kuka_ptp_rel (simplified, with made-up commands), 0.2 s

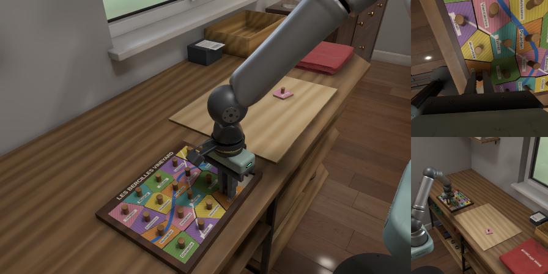R joints -28 34 12 103 -9 44 -39, 454 311 35, 0 1 -100, 99 -12 0, 14. Torso joints 406. Camera 175 722 555, 51 -62 -60, -79 -61 -4

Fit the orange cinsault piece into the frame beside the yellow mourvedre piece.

GRIP(28.5)
